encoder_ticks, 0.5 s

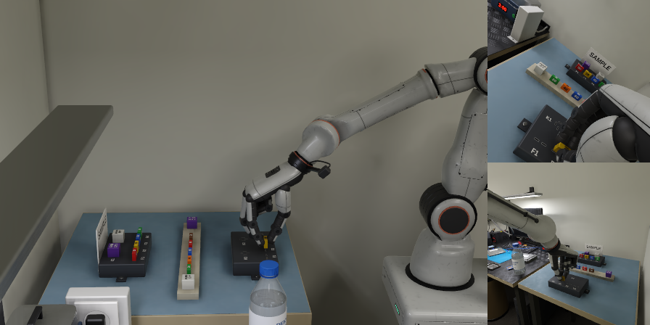R joints 1 -16 135 3 27 -20, 511 28 71, 2 0 -100, 100 9 2, 4, tips 22 53 176, 33 78 178, 10 77 178, -14 60 79, -31 60 72. Torso joints 354. Camera 537 1444 734, 2 -95 -31, -100 -2 1
2060,1862,3588,2080,2358,1815,4,22,53,176,33,78,178,10,77,178,-14,60,79,-31,60,72,354

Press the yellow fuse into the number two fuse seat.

2060,1873,3600,2092,2333,1816,0,26,84,163,30,62,171,7,61,169,-14,61,79,-31,60,72,354
